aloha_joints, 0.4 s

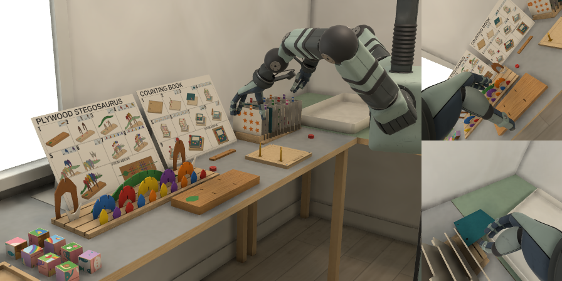R joints 149 57 -13 60 32 -24 22, 463 -708 172, 48 22 -85, -5 -96 -28, 16, tips 13 25 104, 20 53 106, 6 53 105, -8 34 55. L joints 147 39 55 117 50 -10 -34, 482 131 266, 1 0 -100, -91 41 -1, 81, tips 13 10 103, 18 -89 104, 3 -89 105, -11 -90 102. Torso joints 649. Base. Camera 144 1756 694, 26 -92 -30, -96 -27 0
[2.565, 0.680, 0.958, 2.045, 0.870, -0.168, -0.588, 1.00, 0.013, 0.010, 0.103, 0.018, -0.089, 0.104, 0.003, -0.089, 0.105, -0.011, -0.090, 0.102, 2.598, 0.987, -0.230, 1.047, 0.552, -0.418, 0.388, 0.19, 0.013, 0.025, 0.104, 0.020, 0.053, 0.106, 0.006, 0.053, 0.105, -0.008, 0.034, 0.055, 0.649, 0.000, 0.000, 0.000]

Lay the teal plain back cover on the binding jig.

[2.565, 0.680, 0.957, 2.045, 0.870, -0.168, -0.589, 1.00, 0.013, 0.010, 0.103, 0.018, -0.089, 0.104, 0.003, -0.089, 0.105, -0.011, -0.090, 0.102, 2.622, 1.045, -0.170, 1.060, 0.649, -0.382, 0.600, 0.18, 0.013, 0.025, 0.104, 0.020, 0.053, 0.105, 0.006, 0.053, 0.105, -0.008, 0.034, 0.056, 0.649, 0.000, 0.000, 0.000]
